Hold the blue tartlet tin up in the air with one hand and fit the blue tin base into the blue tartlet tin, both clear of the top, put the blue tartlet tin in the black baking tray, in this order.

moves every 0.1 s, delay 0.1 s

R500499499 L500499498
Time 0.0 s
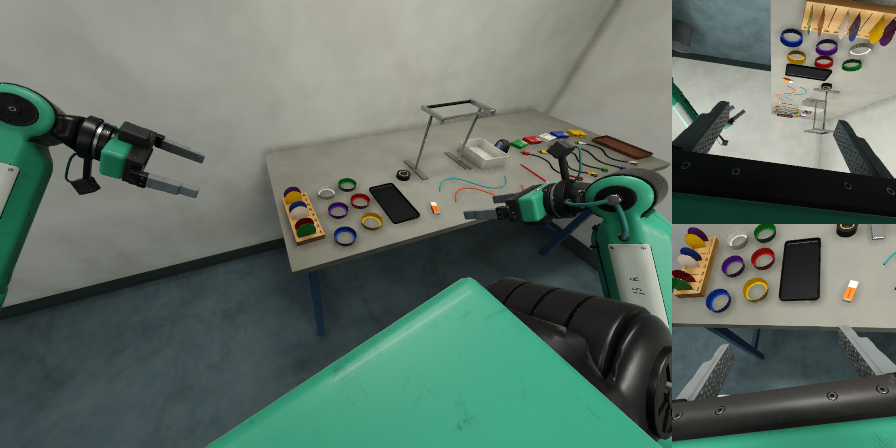C547 R587594348457568560584506554110e632620250 L432568344575561525470498595110e368589258

R500501498 L500501498
R499506498e500507501 L500506499e500507501
R499512498e501514502 L499513499e500514501
R500519499e501519501 L499519499e500520501
R500523499e499522499 L500523499e500523499
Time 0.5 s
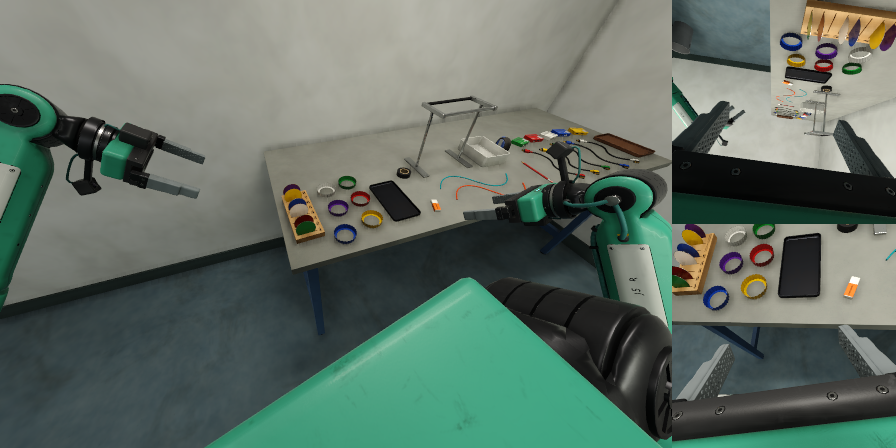C547 R587595348457568560584506554110e632619250 L431568344575561525470498595110e368588258

R500525499e498523498 L500525498e501525499
R500521499e499521499 L499521498e501522500
R500519498e500519500 L500519498e500520500
R499518498e501519501 L500519498e500520500
R499518499e501519502 L500519499e500520500
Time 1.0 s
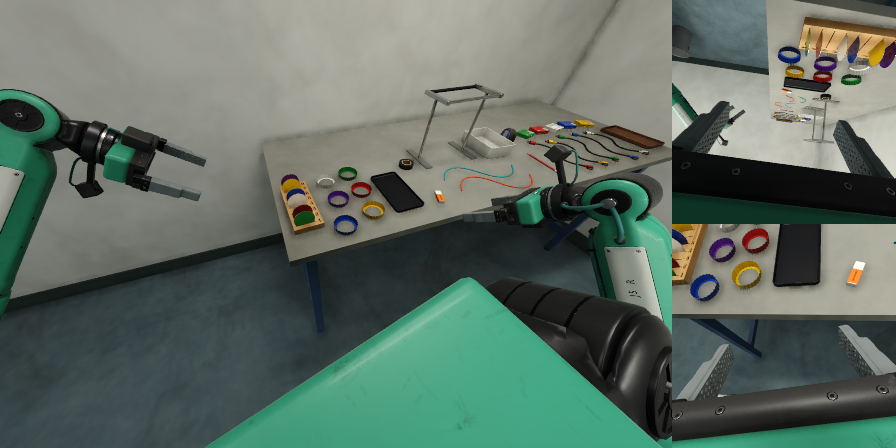C547 R587596348457568560584506554110e631620248 L432569344575561525470498595110e368590258

R500518499e501519502 L499518499e500519501
R500519499e501519501 L499518499e500520501
R500518499e501520501 L500519498e500521501
R499519499e500520501 L500519498e500521500
R499518498e500519501 L500518498e500520500
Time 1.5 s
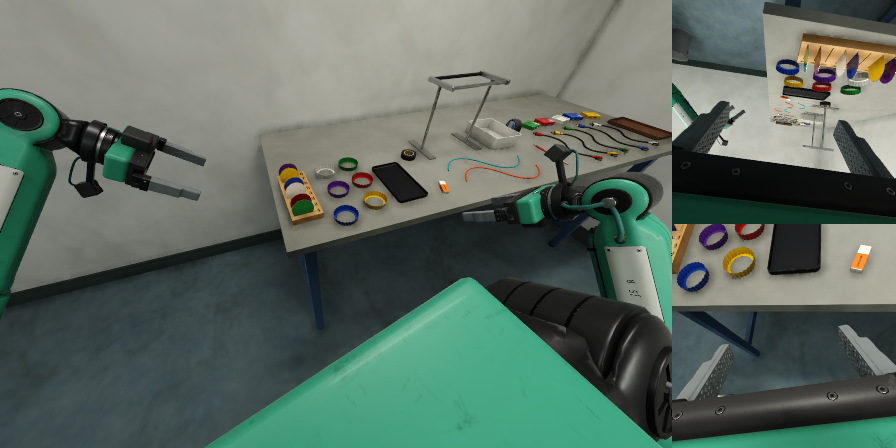C547 R587596349457568560584506554110e631620249 L432569344575561525470498595110e368590258

R500514498e502517503 L500515499e500517501
R500507499e504512505 L500508499e500512503
hold
hold
L499499498
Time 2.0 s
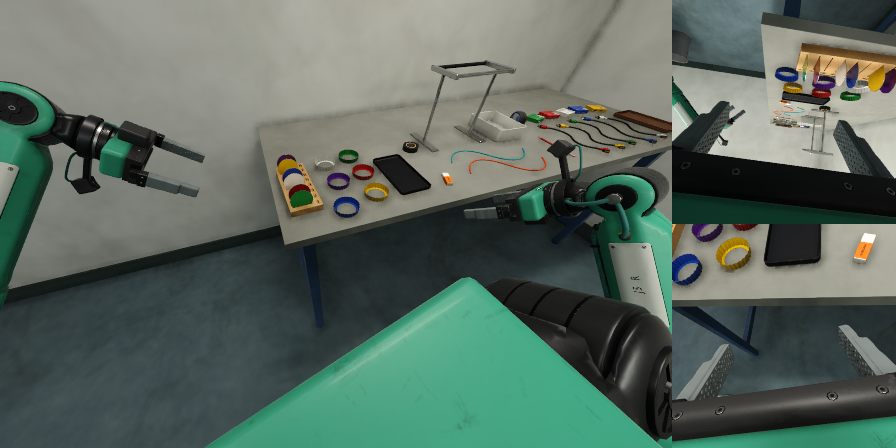C547 R587594348457568560584506554110e632619250 L432567344575561525470498595110e368589259

hold
hold
R480500503497501498500 L504505513499500501486
R459499508495502496496 L508510528498499502473
R451499512494502496500 L510512535498499503500
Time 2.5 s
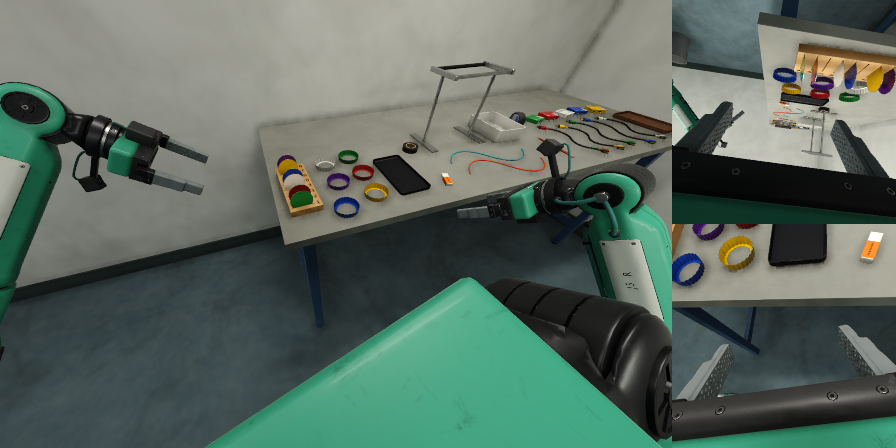C547 R581594350459570558585506553110e633618253 L433569348575562524470499595093e369589261

R452499511494502496500 L509512533498499504486
R452498510493502496500 L509510532498498503500
R452498510493502496497 L509511532499498503487
R451498509494503496500e508440567 L509511532499498503500
R451498508495503496500e501432567 L509511532498499503486
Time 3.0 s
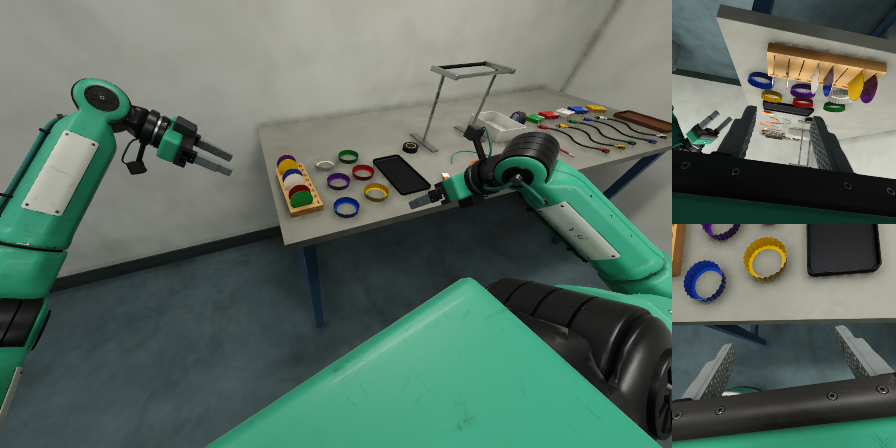C547 R553595356469581549588505547103e644590290 L439576369570567523468501595056e382582275

R451498508494502496500 L509511532498499503500
R452498510494502496496 L509511533499498504487
R451497510494503496500 L509510533499498504500
R452497509494503496500 L510511532498498503491
R452499510494503496500 L512514528499498503500
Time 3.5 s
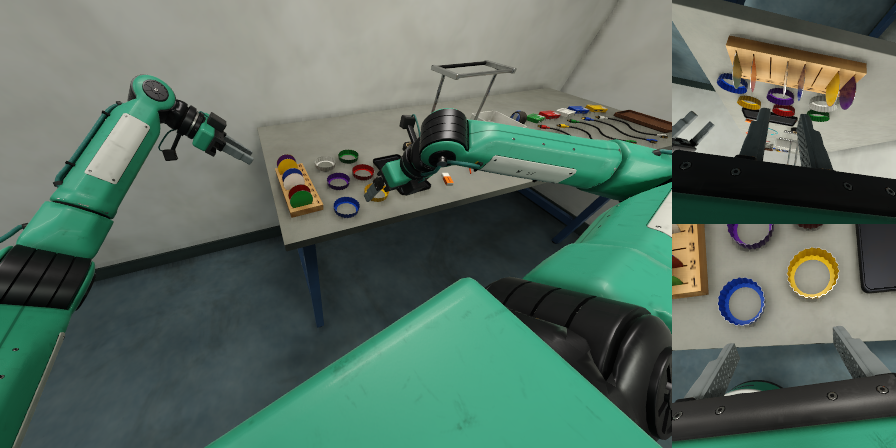C547 R527595361479589541591503542099e630548324 L444583387566572521466504594020e398573288

R453502511494502496500e445446544 L514517523499499503500
R461512511495502496500 L516519515499499502500
R472523512496502498497e459478525 L517520509
R483530512497501499500e470486517 L518521506500499501500
R492531511498501499500e477491512 L517519504
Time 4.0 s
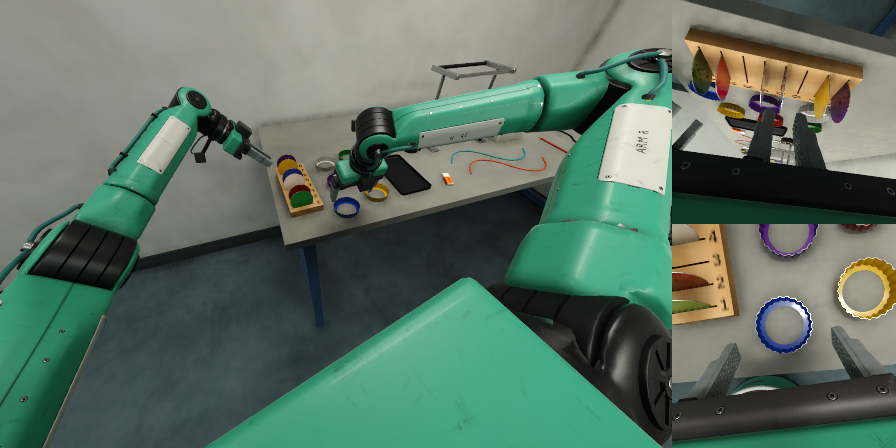C547 R509605368487594533593500538096e606529340 L453594396563575520465505593020e411572293

R498519507e487494506 L511511502
R499505501e494500503 L503503499
Re498502502
hold
hold
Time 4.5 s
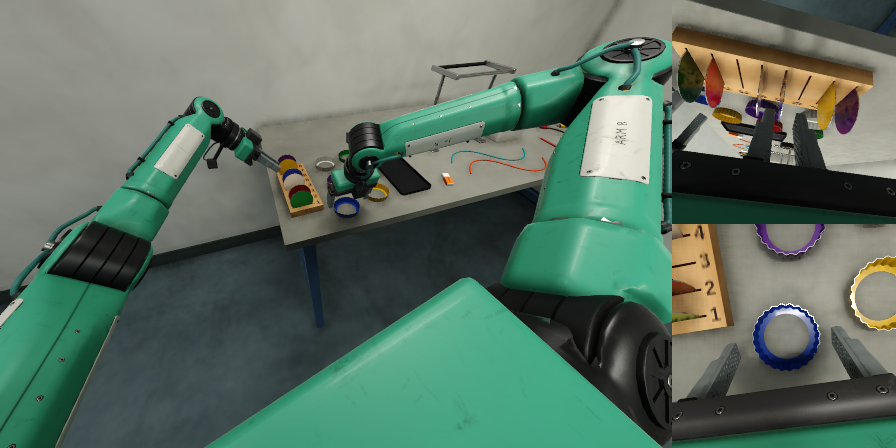C547 R508610370487594532593500537096e603528342 L456597397563575520464504593020e413573294

hold
L500498497
R500498498
hold
hold
hold
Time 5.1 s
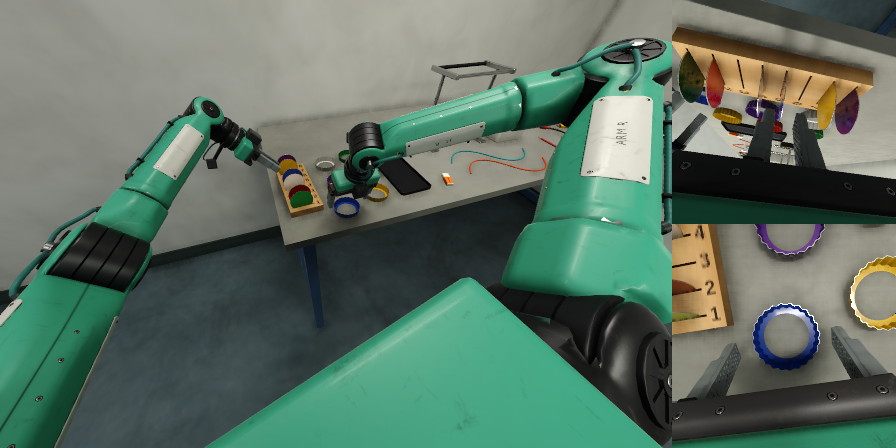C547 R508610370487594532593500537096e603528342 L456597397563575520464505593020e412573294

R500504499e496497501 L505504498
R501508499500499499500e494496502 L510510499501500500497
R500509500e495498503 L511512500
R499508500 L510510500
R499507501 L509510501
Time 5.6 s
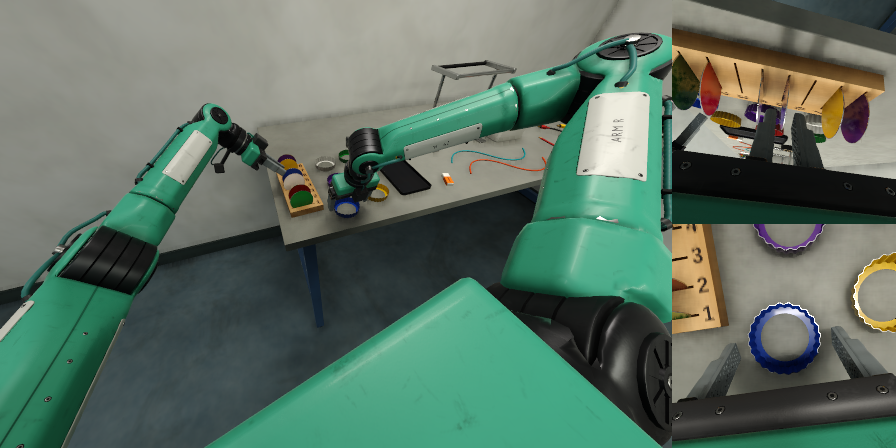C547 R508613370487594532592500538096e602527342 L460601397563575521464504593017e414575294

R500507501 L509510501500500500495
R499507501 L509510501
R499505501e493496503 L508509501
R499502500 L505505500
R499500499500500500500
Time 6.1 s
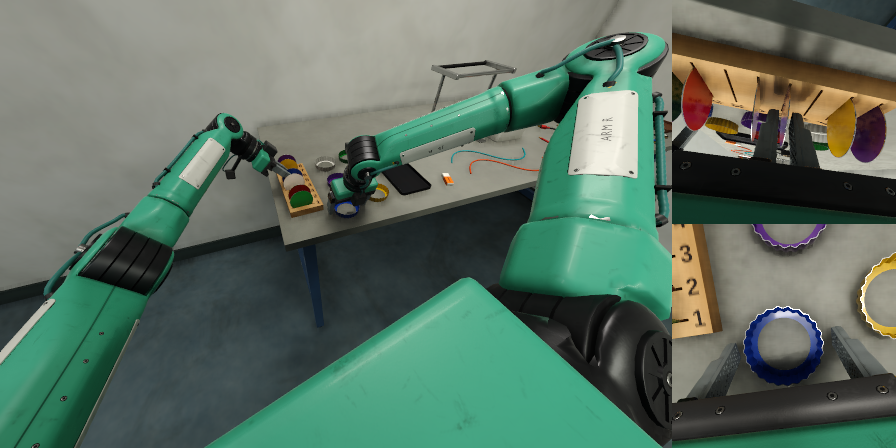C547 R508618371487594532592499538096e600527344 L464607399563575521465504593012e418577295

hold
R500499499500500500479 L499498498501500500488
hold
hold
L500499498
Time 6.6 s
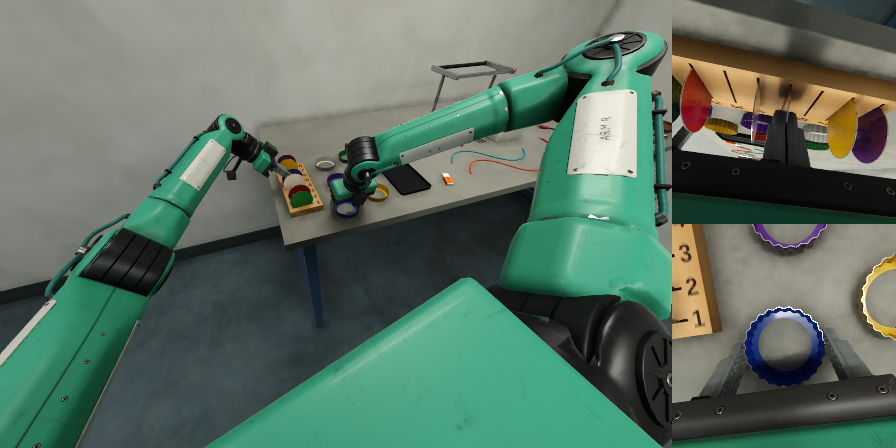C547 R508618371487594532592500538079e599527344 L464607399563575521464503593000e418578295

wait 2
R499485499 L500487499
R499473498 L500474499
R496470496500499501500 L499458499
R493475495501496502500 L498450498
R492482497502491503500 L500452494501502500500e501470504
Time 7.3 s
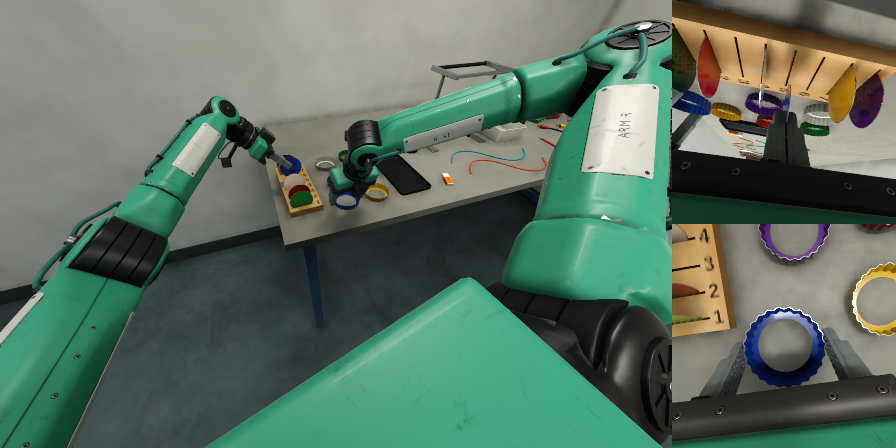C547 R506607370485594532591501541079e601523341 L464592399563575521464503593000e419569296

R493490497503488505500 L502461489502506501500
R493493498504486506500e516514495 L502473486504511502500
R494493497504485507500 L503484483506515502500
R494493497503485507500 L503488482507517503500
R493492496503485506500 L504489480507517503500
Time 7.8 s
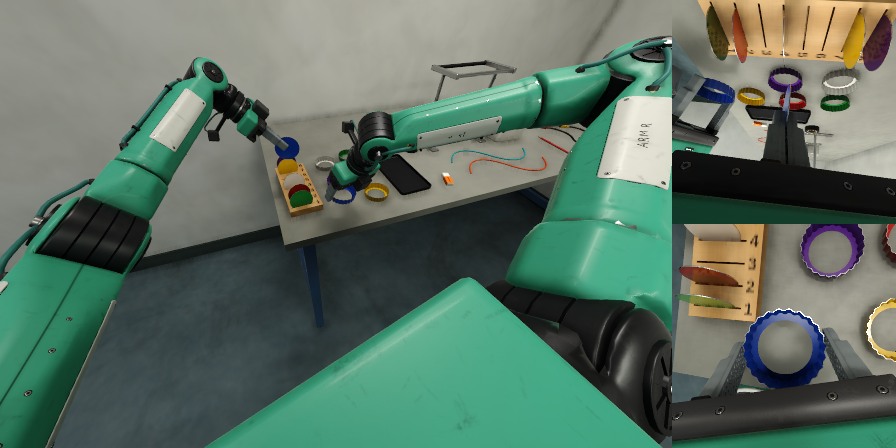C547 R503603370468590531579507561079e608527338 L465579393564576515482496598000e417563296

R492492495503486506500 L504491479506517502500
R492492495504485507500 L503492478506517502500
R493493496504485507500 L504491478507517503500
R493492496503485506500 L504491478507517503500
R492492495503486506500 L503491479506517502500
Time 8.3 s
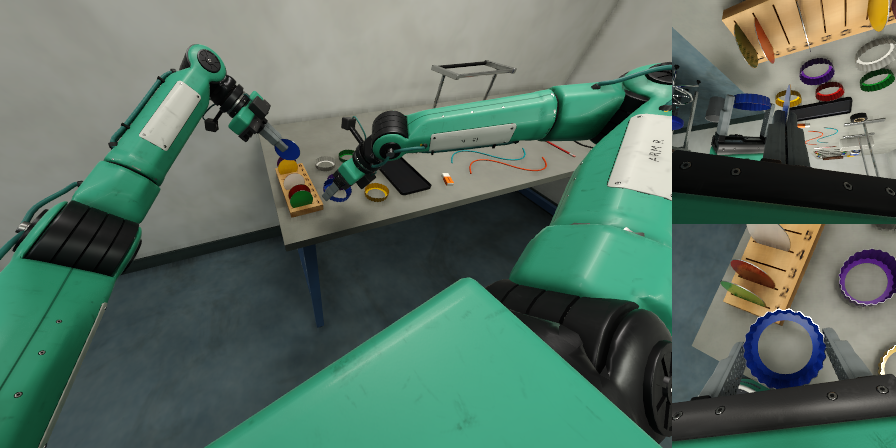C547 R498599368448582524555511583079e616534334 L468574381562578503518482597000e413564295

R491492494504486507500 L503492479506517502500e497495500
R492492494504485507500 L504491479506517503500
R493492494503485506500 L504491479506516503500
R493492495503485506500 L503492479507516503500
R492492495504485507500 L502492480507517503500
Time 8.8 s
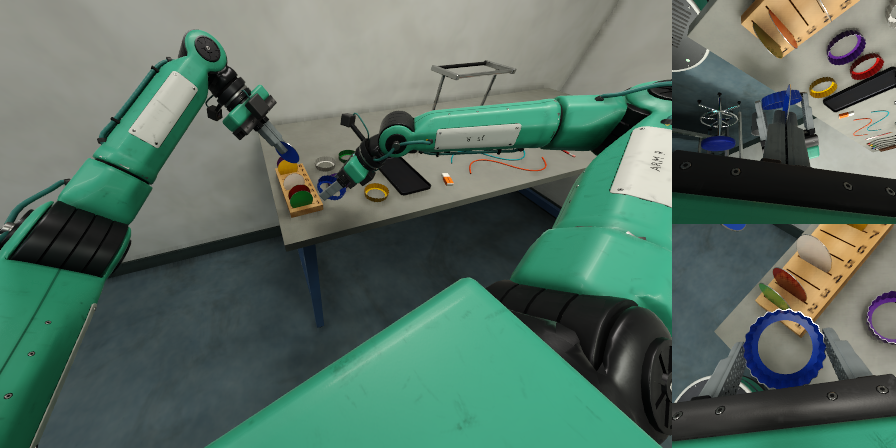C547 R495595366434574513531511594079e619538333 L470570372558581495546473585000e410563294

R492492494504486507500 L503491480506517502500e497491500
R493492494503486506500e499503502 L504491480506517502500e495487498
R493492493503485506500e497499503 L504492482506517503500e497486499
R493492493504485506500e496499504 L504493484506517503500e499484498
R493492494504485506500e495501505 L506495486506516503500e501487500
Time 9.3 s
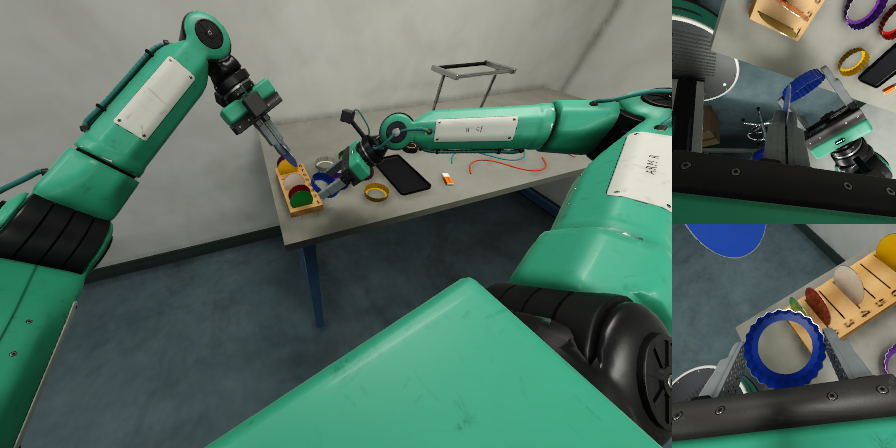C547 R490591363423564496500506600079e619541334 L472566361549586487574467559000e407557293

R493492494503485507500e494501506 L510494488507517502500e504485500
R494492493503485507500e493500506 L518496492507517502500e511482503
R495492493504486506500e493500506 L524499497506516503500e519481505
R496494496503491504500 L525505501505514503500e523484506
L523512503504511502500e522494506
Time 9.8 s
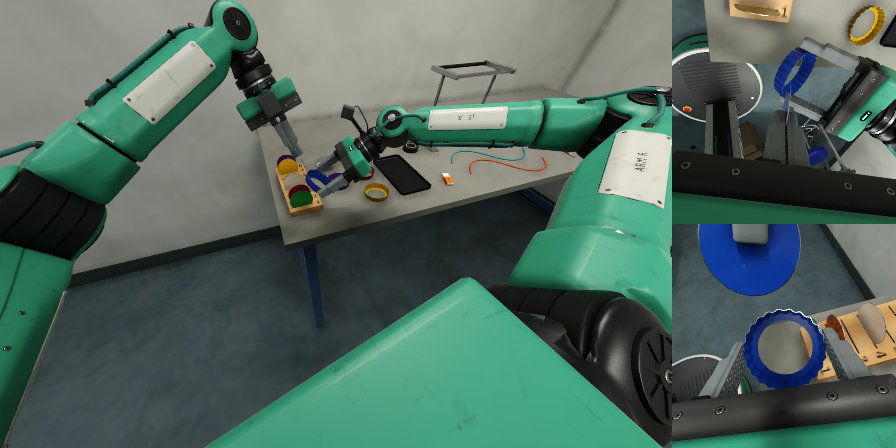C547 R487588360420556479475499597079e617541336 L482566359540590483589466530000e413548294

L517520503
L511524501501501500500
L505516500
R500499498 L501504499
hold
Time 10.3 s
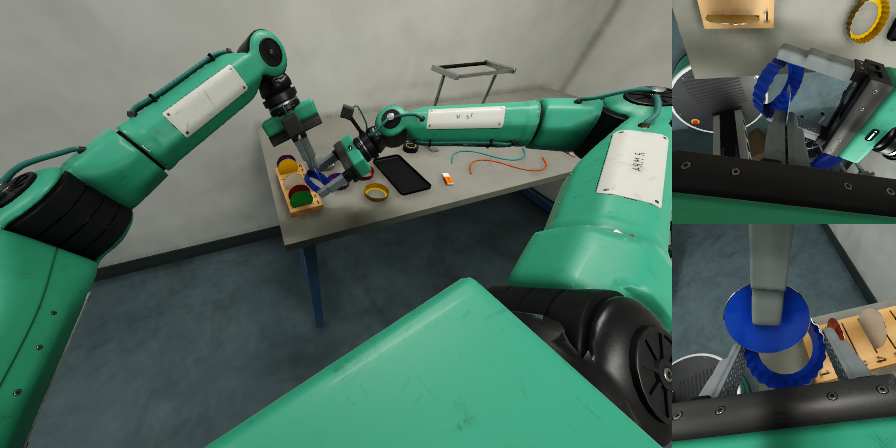C547 R487588360420556479475499597079e617541336 L488575360538591483591466525000e417552295

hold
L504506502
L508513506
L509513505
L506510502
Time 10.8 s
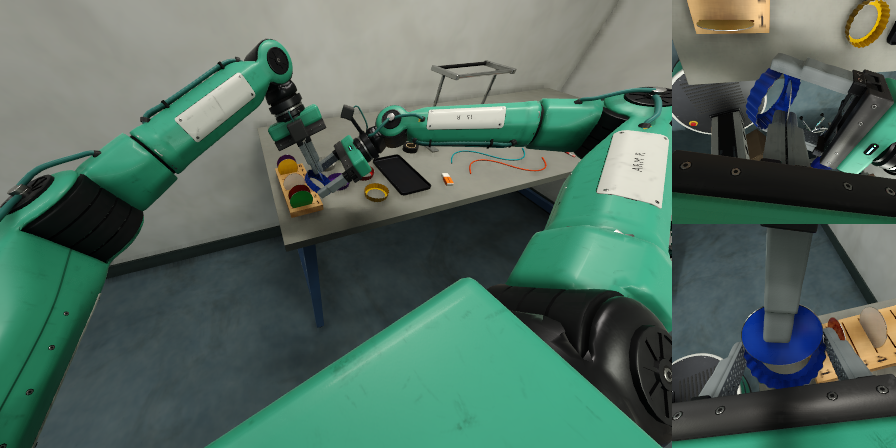C547 R487588360420556479475499597079e617541336 L490579362539591483591466525000e419553296

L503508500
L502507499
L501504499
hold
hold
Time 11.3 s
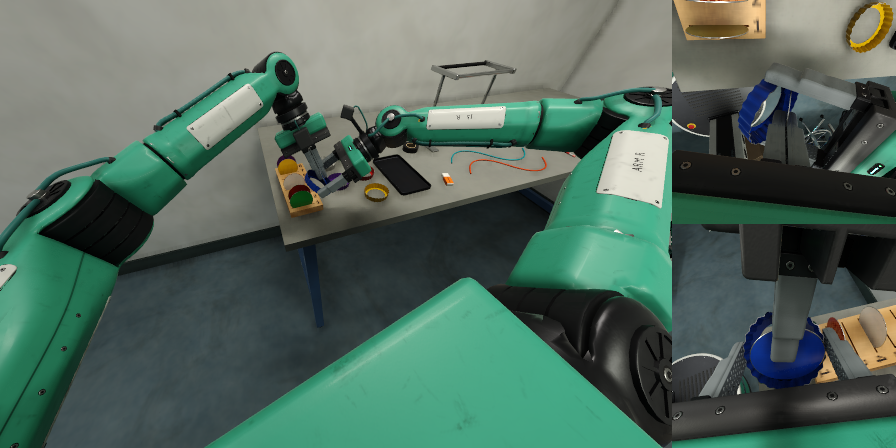C547 R487588360420556479475499597079e617541336 L492583363539591483591466525000e421556297

L500499497
L500499495501500500510
L500499496501500500509
L500499498500500500500
hold
L499498499
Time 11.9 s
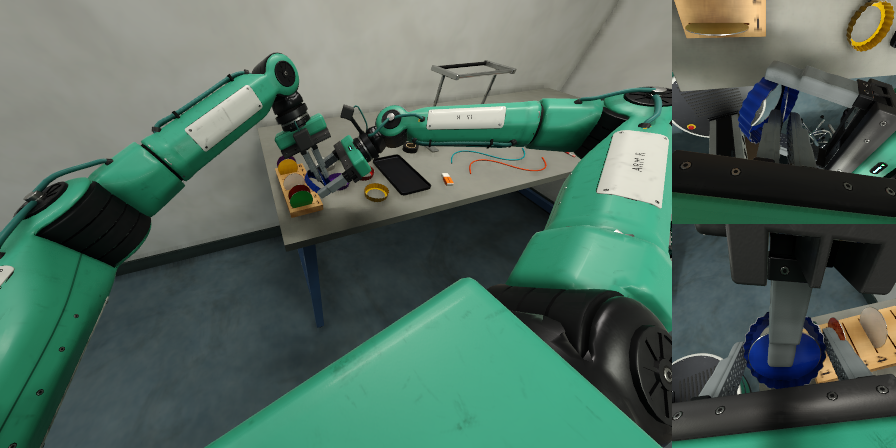C547 R487588360420556479475499597079e617541336 L492583362538591483591466525008e420556297

L497494499
L495489500
L495487500
L495488500
L494486501
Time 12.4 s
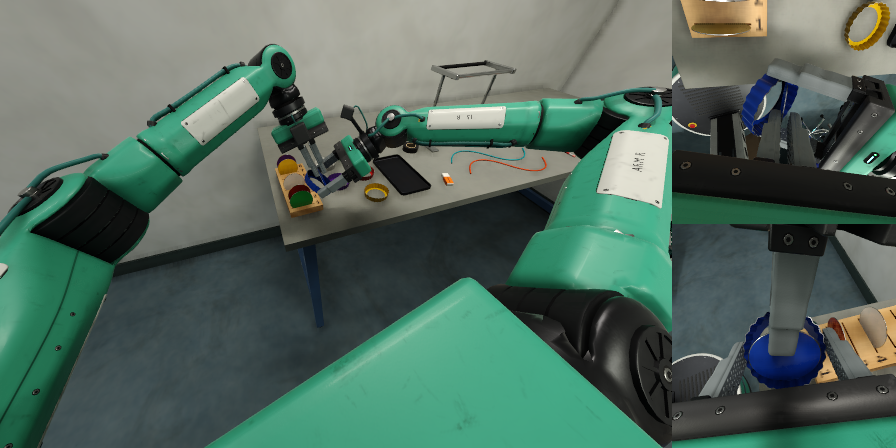C547 R487588360420556479475499597079e617541336 L491579363538591483591466525008e420554297

L492483501500500500511
L486476499e499484498
L479471496500500500540e492483495
L470474488501500500535e478488493
L464481479500500500540
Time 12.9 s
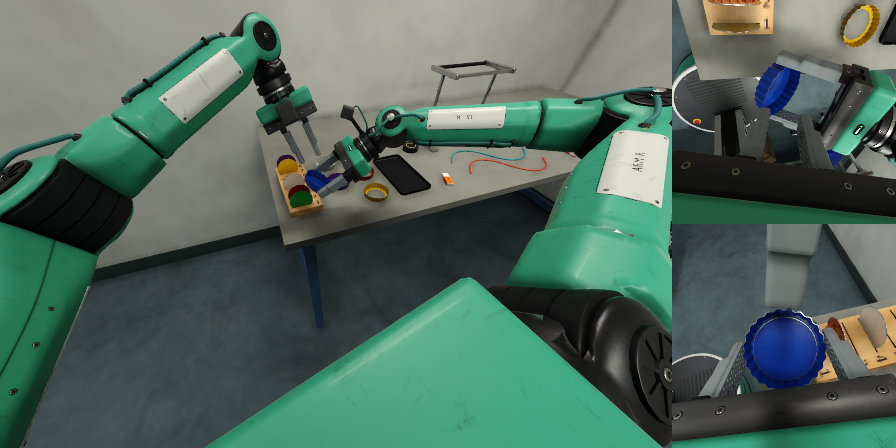C547 R487588360420556479475499597079e616541336 L484568363538591483591466525040e418547295

L461485475500500500534
L464488476
L479492485
L493497494
hold
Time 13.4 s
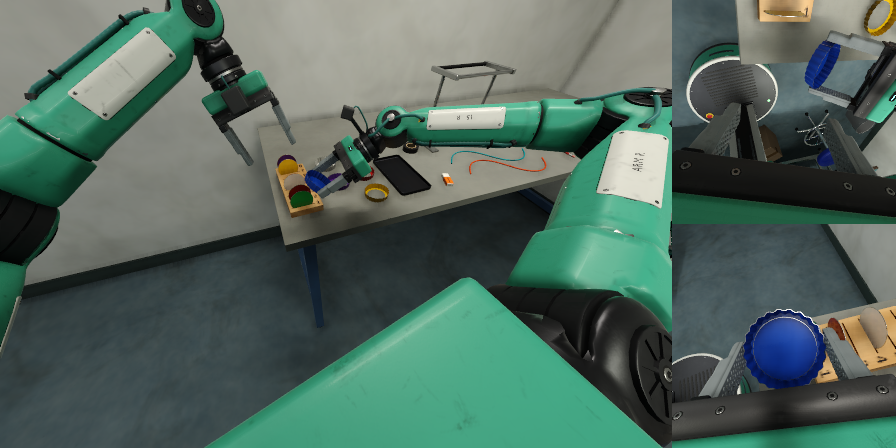C547 R488588360420556479475499597079e617541336 L467561353538591484591466525088e400547289

hold
hold
hold
L499499498
L499499498
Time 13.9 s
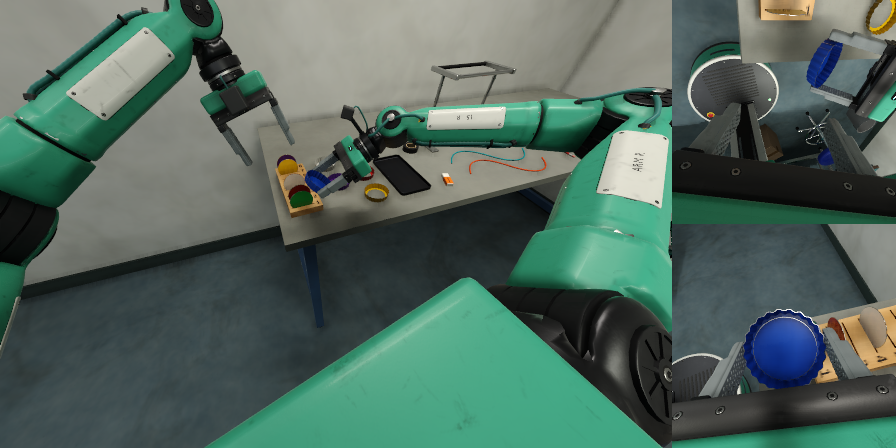C547 R487588360420556479475499597079e617541336 L467561353538591484591466525088e400547289

hold
hold
R517503513500504495500e502492495
R534507527500508490500
R541507531500509488500
R541508532500509488500
